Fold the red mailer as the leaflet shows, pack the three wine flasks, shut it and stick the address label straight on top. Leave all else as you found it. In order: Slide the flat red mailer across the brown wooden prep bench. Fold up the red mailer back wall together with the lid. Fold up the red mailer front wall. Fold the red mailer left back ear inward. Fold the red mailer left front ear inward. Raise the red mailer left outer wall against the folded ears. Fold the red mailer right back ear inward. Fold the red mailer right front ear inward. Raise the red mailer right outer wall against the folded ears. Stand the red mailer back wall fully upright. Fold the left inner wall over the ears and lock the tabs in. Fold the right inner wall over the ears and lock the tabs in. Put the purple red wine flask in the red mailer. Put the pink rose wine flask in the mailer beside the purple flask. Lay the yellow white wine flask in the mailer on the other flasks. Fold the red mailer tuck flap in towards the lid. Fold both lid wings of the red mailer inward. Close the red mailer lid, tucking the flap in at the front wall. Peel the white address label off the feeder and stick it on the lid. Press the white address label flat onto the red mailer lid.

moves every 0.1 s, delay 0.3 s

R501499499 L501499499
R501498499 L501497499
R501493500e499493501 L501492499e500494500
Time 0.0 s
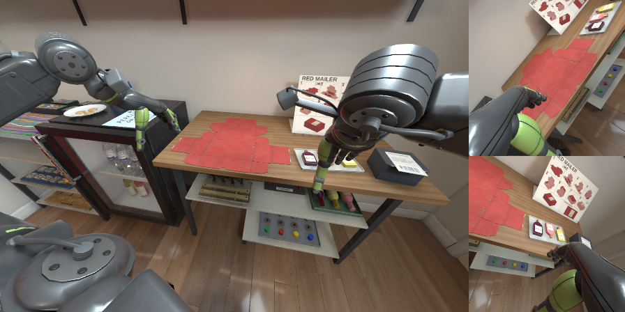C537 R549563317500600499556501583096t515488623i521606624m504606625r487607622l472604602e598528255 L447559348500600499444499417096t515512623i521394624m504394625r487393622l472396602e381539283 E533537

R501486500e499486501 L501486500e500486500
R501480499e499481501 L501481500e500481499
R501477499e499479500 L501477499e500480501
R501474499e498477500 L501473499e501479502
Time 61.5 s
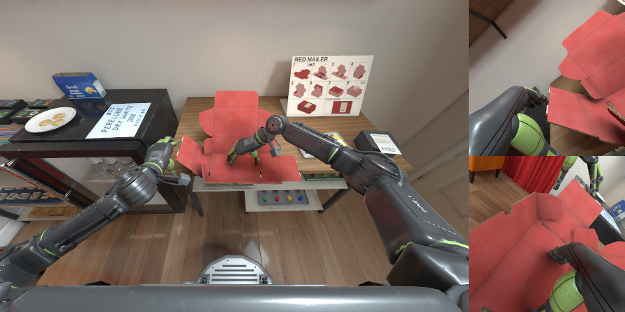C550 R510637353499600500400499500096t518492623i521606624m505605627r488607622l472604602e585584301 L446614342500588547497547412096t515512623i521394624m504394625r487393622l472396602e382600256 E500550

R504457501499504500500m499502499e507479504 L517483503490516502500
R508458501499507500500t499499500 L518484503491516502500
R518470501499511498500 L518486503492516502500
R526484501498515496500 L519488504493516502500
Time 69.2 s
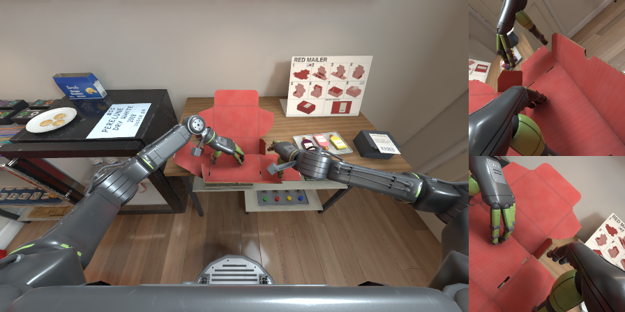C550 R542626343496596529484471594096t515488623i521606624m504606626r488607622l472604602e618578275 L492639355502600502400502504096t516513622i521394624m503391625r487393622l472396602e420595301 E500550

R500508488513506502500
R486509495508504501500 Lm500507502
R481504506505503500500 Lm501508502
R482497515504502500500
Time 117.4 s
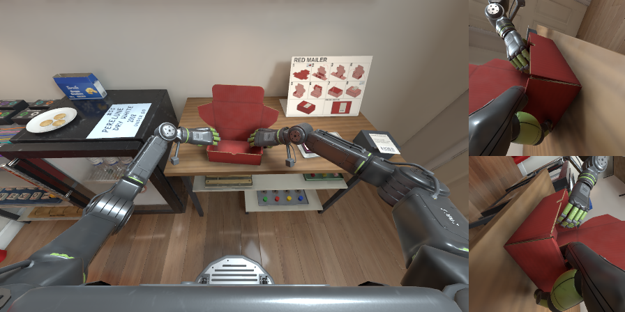C550 R530636376499584554401491512043t516524624i521584625m504582625r487576622l473569609e600586291 L472636382518580558402515509003t514451621i520434625m504431624r488429622l472426610e416607290 E500550

R504500501502501501500t500503500
R503499501t500503500r500499499l500499500
Rt500503500l500499500
R503498501t500503500
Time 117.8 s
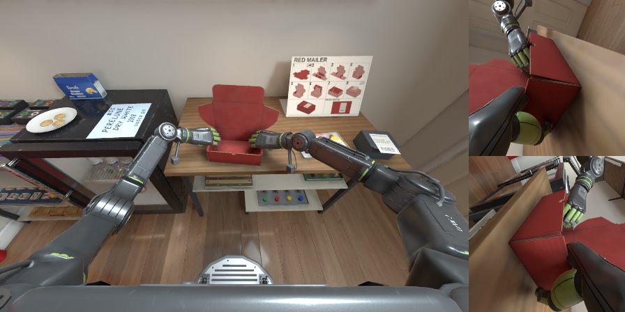C550 R531636376496580560402487512040t515528624i521584625m504582625r487577622l472571609e602587289 L473636382518580558402515509003t514451621i520434625m504431624r488429622l472426610e416607290 E500550

R504498501r500499500l500499500
R503498502t500502500i500499500r500499500l500499500
R502497502t500502500i500499500r500499500l500499500
Rt501510497i500493500m500496500r500498500l500507500
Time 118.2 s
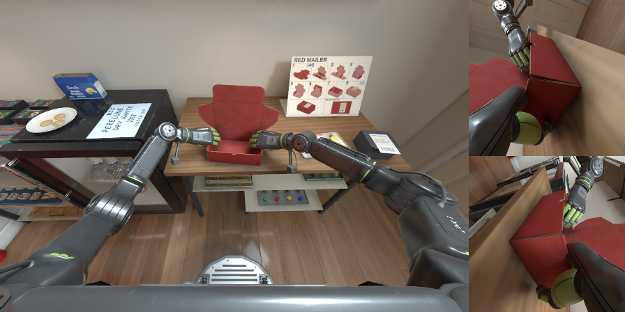C550 R531636376497579561402487512036t515532624i521584625m504582625r487578622l473572609e602587288 L473636382518580558402515510003t514451621i520434625m504431624r488429622l472426610e416607290 E500550

R502497502t503525489i500484498m500492498r501496499
R501497502t505535480i499476496m500488497r501494499
R501497502t503525485r500496499l499500500
R500498501t503525486i499477496m500488498r500494499l500498500
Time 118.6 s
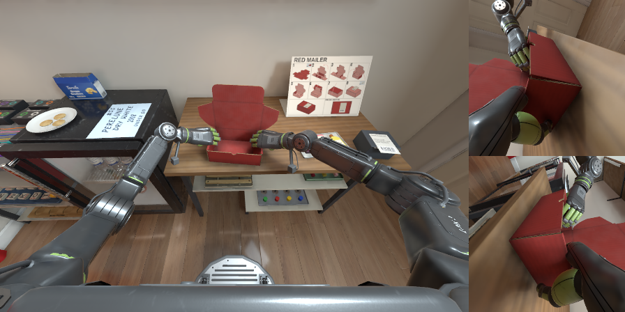C550 R532635376497579561402487512027t516539623i521582625m504581625r487578622l473577609e603587288 L472636382518580558402515510003t514451621i520434625m504431624r488429622l472426610e416607290 E500550

R499498501
Rt504526485m500488498l500497500
Rt504528484i500480495m500489498r500494499
hold
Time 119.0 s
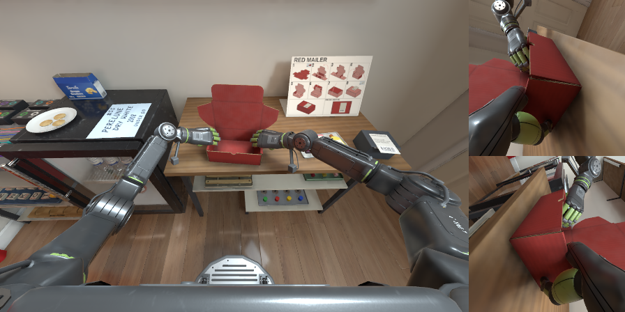C550 R532635376496579561402487512017t516545620i521578625m504577625r487576621l472578609e603587288 L472636382518580558402516510003t514451621i520434625m504431624r488429622l472426610e416607290 E500550

R498499501501500501500t504528483l500497500
R498499501t504529483i499484496m501491498r500495499
hold
R498499501501500500500t503529482i499485496l500497500
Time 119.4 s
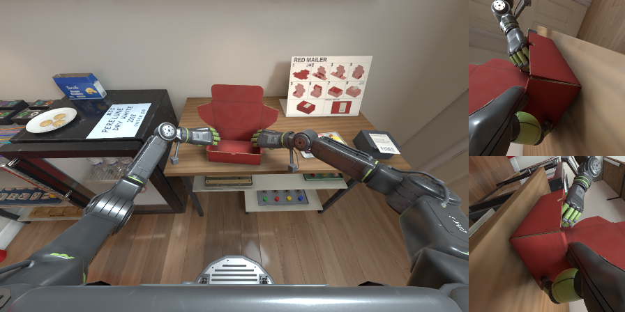C550 R532635376497580560402487512010t517547620i521572625m504573624r487573621l472576609e602587288 L472636382518580558402516510003t514451621i520434625m504431624r488429622l472426610e416607290 E500550

Rt503530481i500486496m500492497r501495500
Rm500493498
Rm500493498l500497500
R499498500r500494499
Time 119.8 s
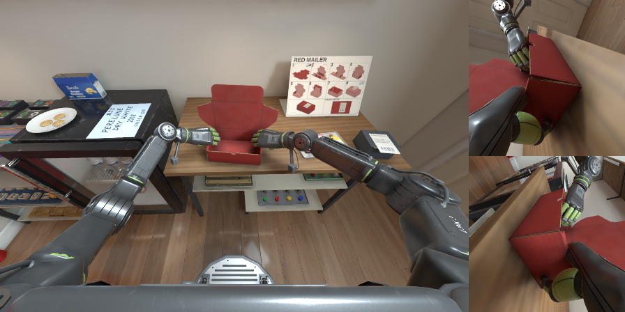C550 R532635376497580560402487513006t517548621i521568624m505570624r487572621l472573609e602586288 L472636382518580558402515510003t514451621i520434625m504431624r488429622l472426610e416607290 E500550

R500497500
R500497501t503530481i499487496m500493498
R500497500i499488497l501497500
R500497500t503530481r500494499
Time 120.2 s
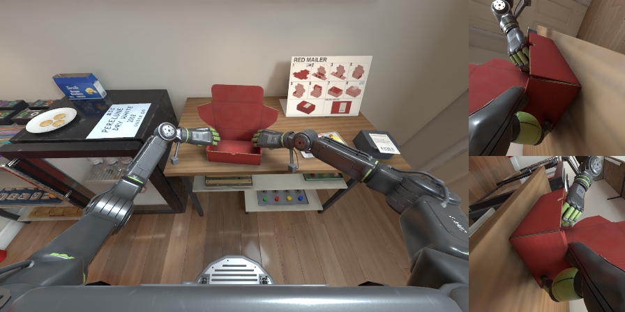C550 R532635376497580560402487512005t517548621i521567624m504569624r488571621l472573609e603586288 L472636382518580558402516510003t514451621i520434625m504431624r488429622l472426610e416607290 E500550

hold
Rl500497500
hold
Rr501493498
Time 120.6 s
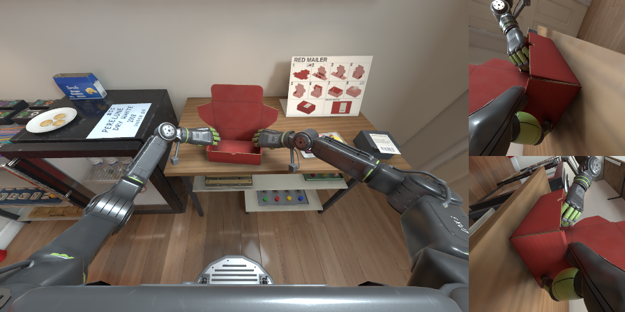C550 R532634376497580560402487512004t517549621i521567624m504569624r487571622l473573609e603586288 L472636382518580558402516510003t514451621i520434625m504431624r488429622l472426610e416607290 E500550

hold
R500500501t501525485i500491497m500495498r500494498l500498500
R500503501t500520489i500494498m500496499r500495499
R500505500t500516492i500497499m500498499r500496499
R500506500t499514494i499498500m500498500
R500507500t499512495i499499500m500498500l500499500
R499509500m500498500r500496499
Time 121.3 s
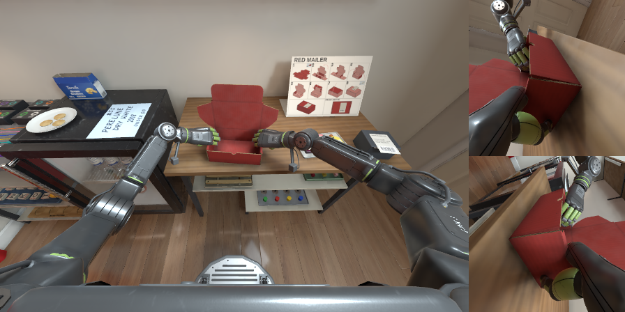C550 R532635376497580560402487512004t517549621i521567624m504569625r487571622l473573609e603587288 L472636382518580558402516510003t514451621i520434625m504431624r488429622l472426610e416607290 E500550

R499511500t499511495
R500514500t499509496i500499500m500499500
R500516500r500496499
R500519500t501509496i500496499m500497499r500497499l500499500
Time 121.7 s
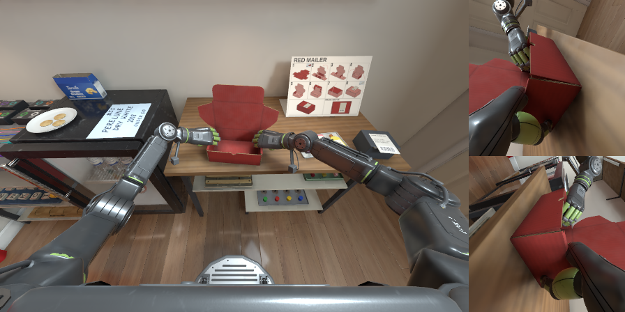C550 R532636376496579561402486512005t516549622i521568625m504570625r487571622l472574610e602587288 L472636382518580558402515509003t514451621i520434625m504431624r488429622l472426610e416607290 E500550

R500521501t501508496
R500522500
R500522500r501498500
R500523500
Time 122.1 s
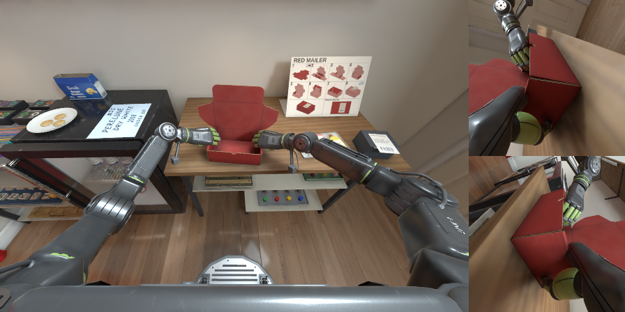C550 R532636377495579561402485513005t515548622i521568625m504570625r487571622l472574610e602588289 L472636383517580558402515509003t514451621i520434625m504431624r488429622l472426610e417607291 E500550

hold
R500524500
Rr500497499
hold
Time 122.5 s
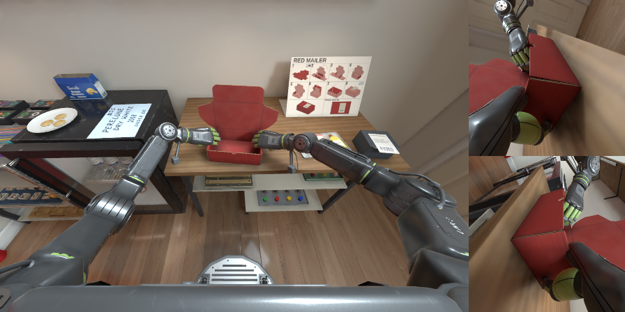C550 R532637377495579561402484513005t515548621i521567624m504569625r488571622l472574610e602588289 L472636383517580558402515509003t514451621i520434625m504431624r488429622l472426610e417607291 E500550

hold
R501518499500499497500t501505498i500499500m500499500r500499500l500499500 L498515498501500501500t504482490i500513496m500503499r500504499l500501500
R501513498499499497500t500501500i500499500m500499500r500499500l500500499 L498511497500500502500t501497499i500502500m500501500r500501500l500501500
R501507497499500497500t500498500i500502500m500502500r500502500l500502500 L498507497499500502500t500502500i500498500m500498500r500498500l500498500
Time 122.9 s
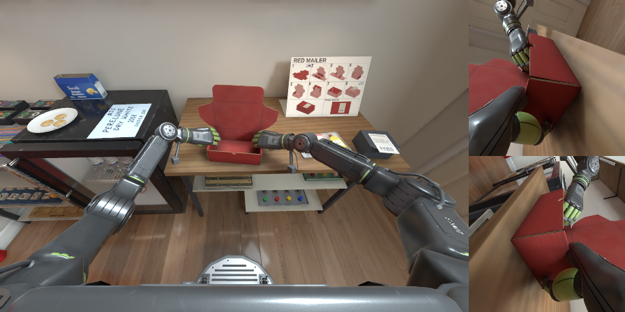C550 R532637377495579560402483513005t514547621i521567624m504569625r488571621l472574610e602588289 L472636383517580558402515509003t514451621i520434625m504431624r488429622l472426610e417607292 E500550

R501502496499500498500t501496500i500504500m500504500r500504500l500503500 L498503496499500501500t500504500i500497500m500497500r500496500l500496500
R501500496t501487501i500508500m500508500r500508500l501506500 L498501496t500513501i500493499m500492500r500493500l500493500
R500499496t500469503i500520501m500517501r500515500l501513500 L498500496t501524503i500489500m500489501r500491500l500491500
R500499496t500471503m500512501r500511500l500510500 L498499496t501521503m500493501r500497500l500496500
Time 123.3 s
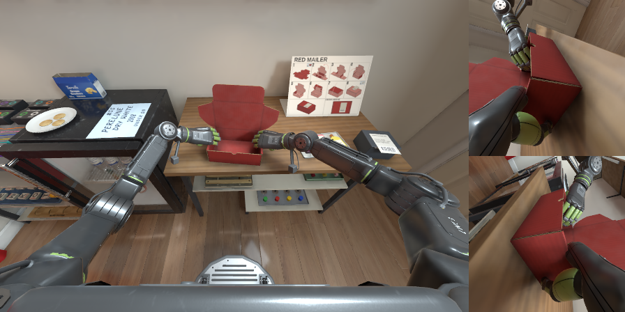C550 R532636374496582557402486514010t514545621i521569624m504571625r487573622l472576609e603587287 L472636381516582555401514508009t514454621i520431625m504428624r487426622l472423610e416607289 E500550

R499497495t500480501i500508500m500504500r500503500 L499497495t501514502i501499501m500500501r500503499l501503500
R499488489i500497500 L499489490t500507501i501504500m500506500r500506499l500504500
R498479484t501496500i500495500l500499500 L498480484m500506500r500504500l500504500
R498475482500500500500m500499500l500498500 L497476481t500502500l500504499
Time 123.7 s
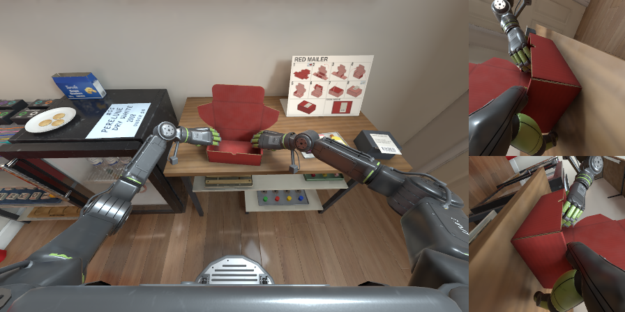C550 R533636373496581558402486513056t514515625i521588625m504585626r487586622l473587609e604587286 L472635379516581556401514508041t515477624i521421626m504420625r487421622l472418610e415607288 E500550

R499475481499500500500t500499500 L496476481499500500500
R505473481498501500500 L491475481497497500500l500501500
R511470480497502499500 L486474480494493500500
R518466478495503498500 L480473478492490501500
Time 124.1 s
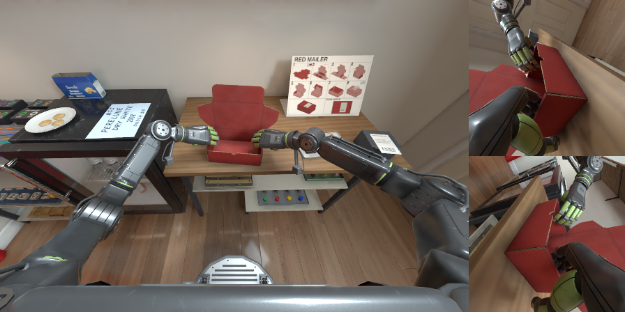C550 R532626366496582558402486513057t515511625i521583625m504583625r487584622l473585609e609583283 L470626372516581556401514508040t514480624i521425625m504425625r487425622l473423609e409607285 E500550

R525465476492503498500 L476474477490488500500
R533472477489500497500 L475479475490486499500
R539482479487496496500 L475485473491485497500
R543491483486493496500 L475491471493485495500
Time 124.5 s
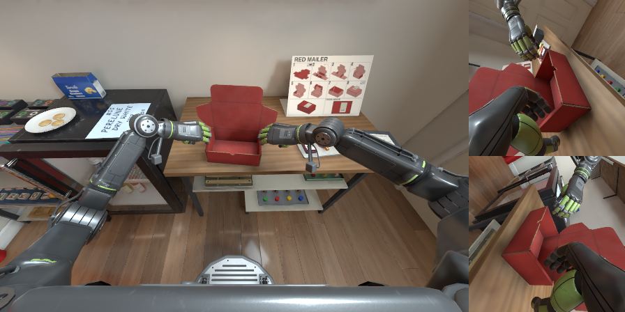C550 R540612357500586551402490518057t515511624i521583625m504583625r487584622l473585609e617575277 L462615363508587548401513492040t514480624i521425625m504425625r487425622l472423609e400603281 E500550

R543499486486491496500 L475497469494484494500
R542503487485489497500 L476500468495484494500
R542504488485489497500e501492501 L477501469496485494500
R543504489486489496500e499494504 L477502469496485493500
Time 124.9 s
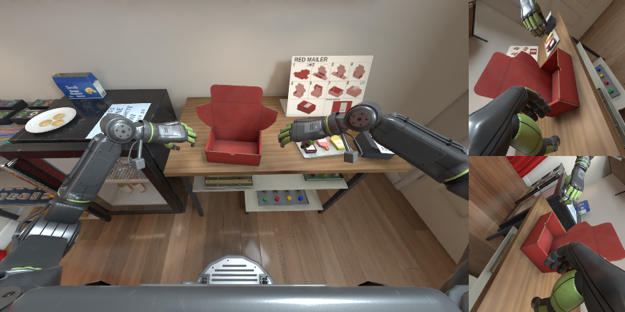C550 R558608348502594534401498511057t515511624i521583625m504583625r487584622l473585609e622568271 L450611350503592539407517468040t514480624i521425625m504425625r487425622l472423609e389602269 E500550

R540505489487490496500e498498505 L477503468496484493500e486499454
R523503492491494498500 L477503468496484493500
R507500497 L476503468496485493500
R500500499 L476503468496485493500
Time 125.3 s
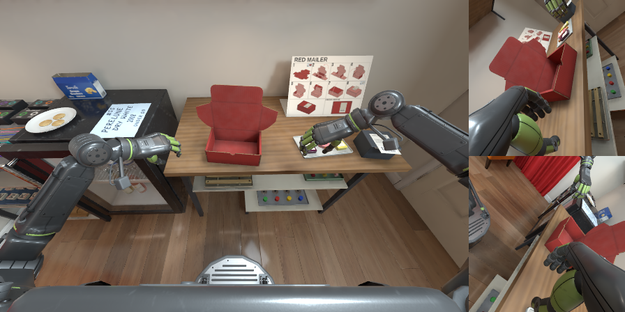C550 R578611342503599512400503493057t515511624i521583625m504583625r487584622l473585609e622566271 L439612335504594534422524443040t514480624i521425625m504425625r487425622l472423609e381602250 E500550

L477504468496484493500
L477504468496484493500
L476503468496485494500
L476503468496485494500
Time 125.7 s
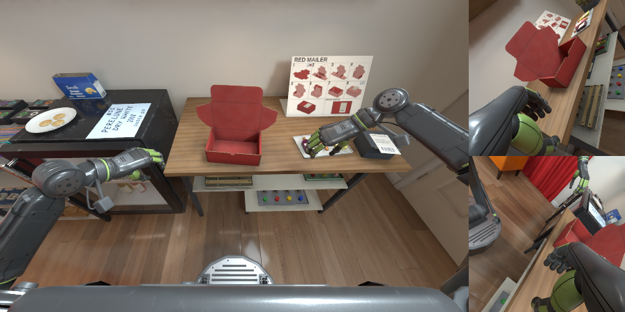C550 R578611342503599510400504492057t515511624i521583625m504583625r487584622l473585609e622566272 L428614321508595530441529425040t514480624i521425625m504425625r487425622l472423609e381602229 E500550

R500499500 L478504470496485494500
L486503480497491496500
hold
hold
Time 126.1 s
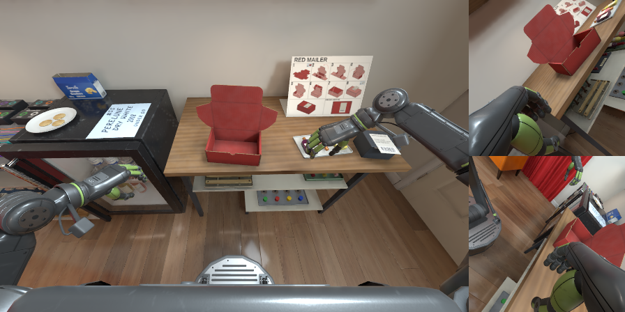C550 R578611342503599510400504492057t515511624i521583625m504583625r487584622l473585609e622566272 L419615310510596527460529413040t514480624i521425625m504425625r487425622l472423609e389605209 E500550

hold
hold
R500499499
R500498498 L499500499
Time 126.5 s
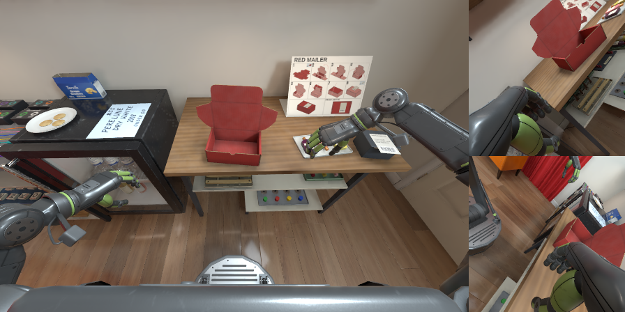C550 R578611342503599510400504492057t515511624i521583625m504583625r487584622l473585609e622566272 L418615308511596526462528412040t514480624i521425625m504425625r487425622l472423609e391605207 E500550

R500498498
hold
hold
hold
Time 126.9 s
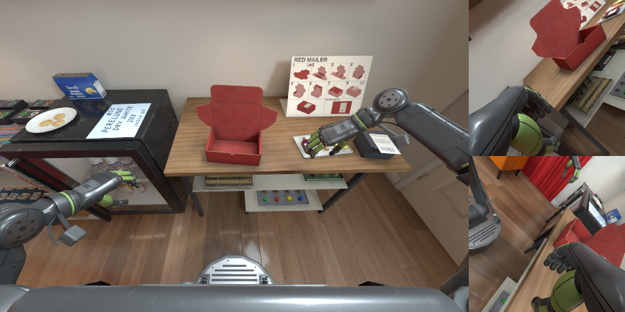C550 R578610342503599510400504492057t515511624i521583625m504583625r487584622l473585609e622566272 L418616308511596526462528412040t514480624i521425625m504425625r487425622l472423609e391605207 E500550

B506496501
B516487502
R502501502500500500500 B528478504
B537471505
B543467506
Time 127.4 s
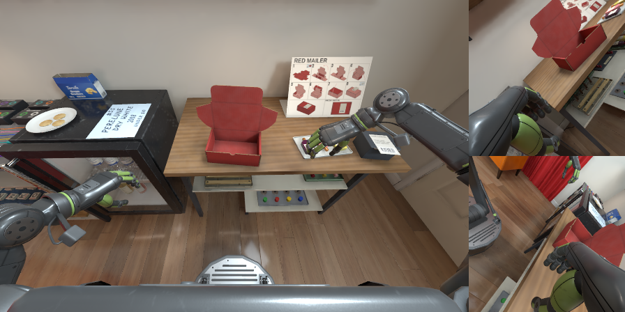C550 R579609342503599511400504492057t515511624i521583625m504583625r487584622l473585609e624566274 L419616309511596527462529412040t514480624i521425625m504425625r487425622l472423609e392606209 E500550

B545466506
B542468505
B535473505
B525481504
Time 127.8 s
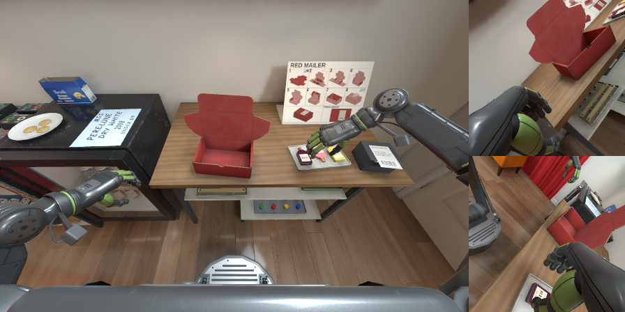C550 R578611341503599510400504492057t515511624i521583625m504583625r487584622l473585609e622566272 L418615308510596526462528412040t514480624i521425625m504425625r487425622l472423609e390605207 E500550

B513490502
hold
hold
hold
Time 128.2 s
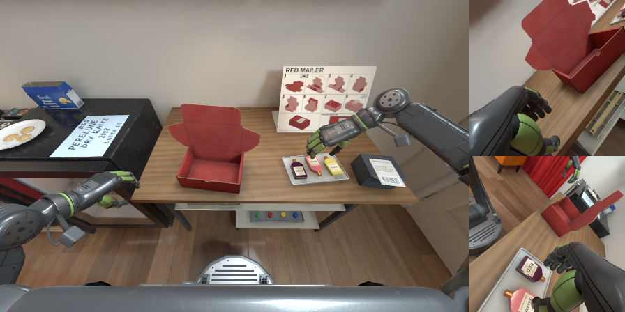C551 R578611340503599510400504492057t515511624i521583625m504583625r487584622l473585609e621566270 L417615307510596526462528412040t514480624i521425625m504425625r487425622l472423609e389605204 E500550

hold
hold
hold
hold
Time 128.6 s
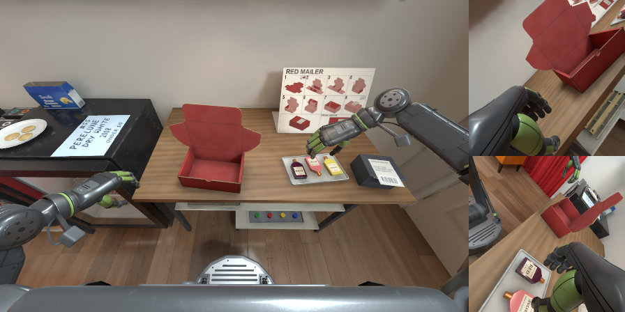C550 R579610342503599511400504492057t515511624i521583625m504583625r487584622l473585609e623566273 L418616308511596526462528412040t514480624i521425625m504425625r487425622l472423609e391605208 E500550

hold
hold
R480493501502500501500
R464490503503500501500
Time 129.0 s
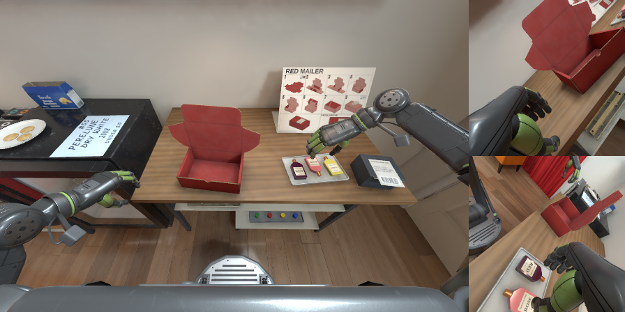C550 R578610341503599511400504492057t515511624i521583625m504583625r487584622l473585609e622566272 L418616308511596526462528412040t514480624i521425625m504425625r487425622l472423609e390605207 E500550

R467502503502500501500
R478515502
R490514500501500501500
hold
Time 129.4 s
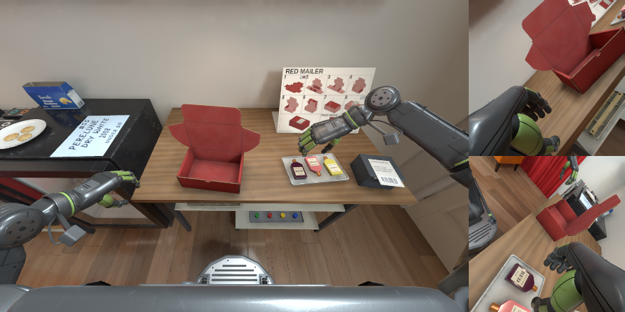C550 R568609343502599513400503492057t515511624i521583625m504583625r487584622l473585609e620567275 L418616308511596526462528412040t514480624i521425625m504425625r487425622l472423609e391605207 E500550

R501500499
hold
R500502499500501500500
R500515498500502500500
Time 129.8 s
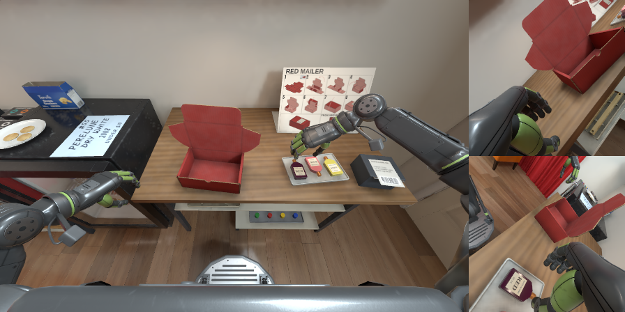C550 R565613343501599514400502492057t515511624i521583625m504583625r487584622l473585609e620569275 L418616308511596526462528412040t514480624i521425625m504425625r487425622l472423609e391605207 E500550

R501529497500502500500
R501530497500502500500
R501523498500502500500
R501518499
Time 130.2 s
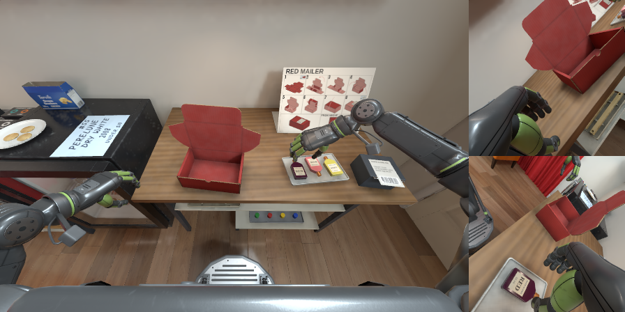C550 R565620342501599514400502495057t515511624i521583625m504583625r487584622l473585609e620571274 L418616308511596526462528412040t514480624i521425625m504425625r487425622l472423609e391605207 E500550

R500516499e499502501
R499516499
R500516500
R500516500
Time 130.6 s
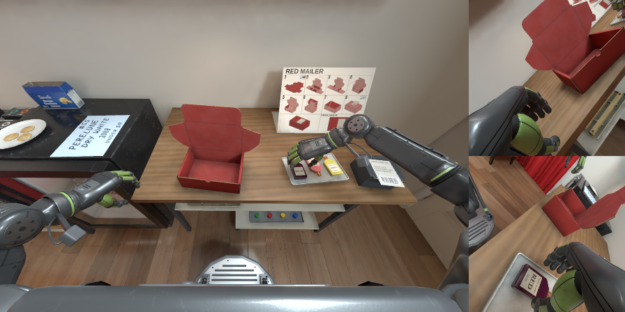C550 R565629342502599514400502496057t515511624i521583625m504583625r487584622l473585609e620574273 L418616308511596526462528412040t514480624i521425625m504425625r487425622l472423609e391605207 E500550

R500515500
R500509500
hold
hold
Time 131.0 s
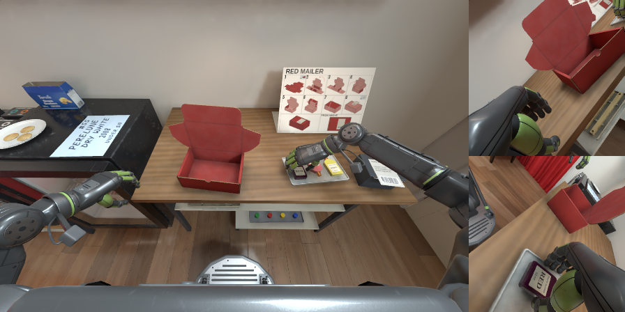C550 R565636342502599514400502496056t515511624i521582625m504583625r487584622l473585609e619576273 L418616308511596526462528412040t514480624i521425625m504425625r487425622l472423609e391605207 E500550

Ri501503500
Rt500505500i501496500m500495500r500495500l500496500
Ri500495500
Rt500505500i500495500m500495500r500495500l500496500
Rt500499500i500495500m500495500r500495500l500496500
Ri500495500m500499500r500495500l500496500
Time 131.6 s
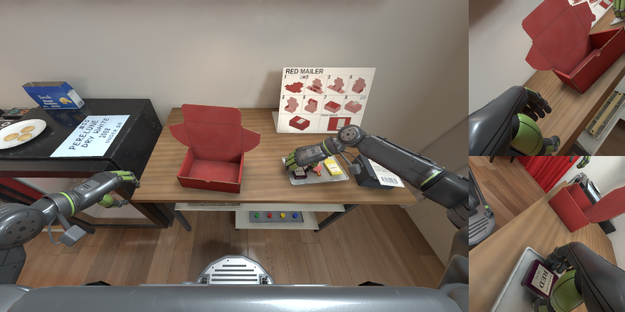C550 R565637342501599514400502496051t515513624i521580625m504580625r487581622l473583609e619577273 L418616308511596526462528412040t514480624i521425625m504425625r487425622l472423609e391605207 E500550

Rr500495500l500496500
Ri500495500m500501500r500499500l500496500
Rl500496500
Ri500498500l500496500
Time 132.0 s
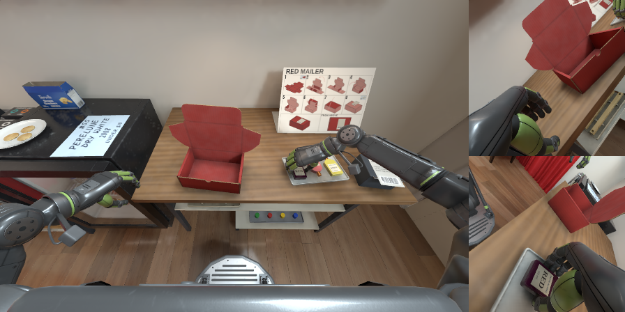C550 R565637342501599514400502496049t515513625i521578626m504577626r487575622l473578609e619577274 L418616308511596526462528412040t514480624i521425625m504425625r487425622l472423609e391605207 E500550

Rt500506499i500497499m500498499r500498499l500499500
Rt500512499i500494499m500496499
Rt501515498i500491499m500496499
hold
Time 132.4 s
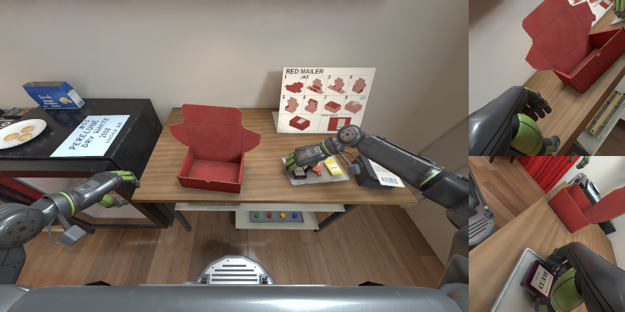C550 R565637342501599514400502496050t515513625i521577626m504577626r487575622l473573609e619577274 L418616308511596526462528412040t514480624i521425625m504425625r487425622l472423609e391605207 E500550

Rt500514498i500490499m500494499l500499500
hold
Rt499513498
R502500499
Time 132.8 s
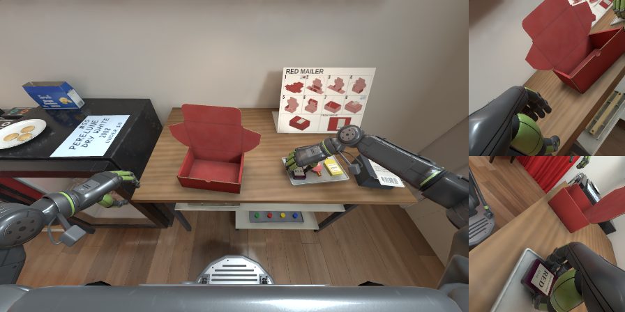C550 R565637342501599514400502496045t516516624i520577625m504576625r487575621l473573609e619577274 L418616308511596526462528412040t514480624i521425625m504425625r487425622l472423609e391605207 E500550

R502497499
R502492500
R500487500
R499484499
R499477499
R500468500
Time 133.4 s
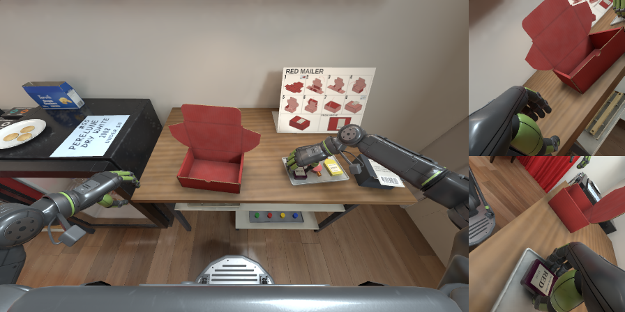C550 R565635342502599514400502496045t516516624i521576625m504576625r487575621l473572609e619575273 L418616308511596526462528412040t514480624i521425625m504425625r487425622l472423609e390605207 E500550

R499459499
R495454497500501500500
R482459490500503500500e504485499
R468468483500505501500
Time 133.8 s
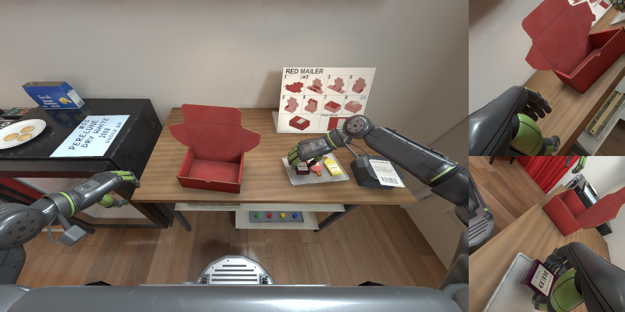C550 R565624342502599514400502496045t516516624i521576625m504576625r487575621l473572609e621571273 L418616308511596526462528412040t514480624i521425625m504425625r487425622l472423609e391605207 E500550

R459482479500507501500
R453493478500508501500
R449499481500507501500
R448501485500506501500
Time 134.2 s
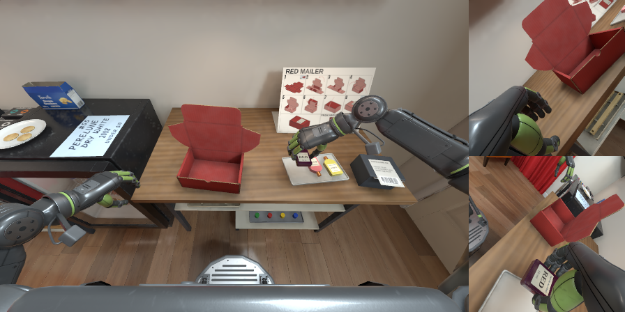C550 R555608337502599514400502502045t516515624i521576625m504576625r487575621l473572609e621567273 L418616308511596526462528412040t514480624i521425625m504425625r487425622l472423609e391605207 E500550

R446502491500505501500e478505529
R446502497500503501500e471505534
R446501502500502500500e466505536
R447501506
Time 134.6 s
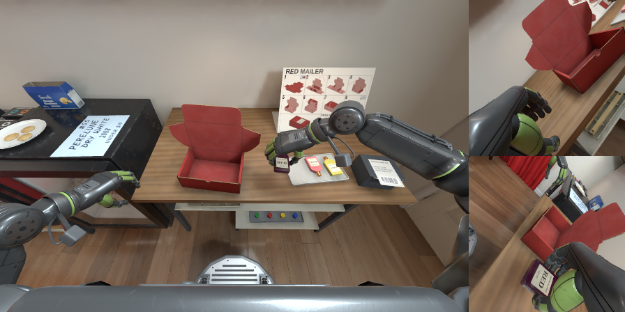C550 R533608330503599514401501512045t516515624i521576625m504576625r487575621l473572609e615569283 L418616308511596526462528412040t514480624i521425625m504425625r487425622l472423609e391605207 E500550

R447501509500501500500
R447502510
R448501510t498514498
R448501510
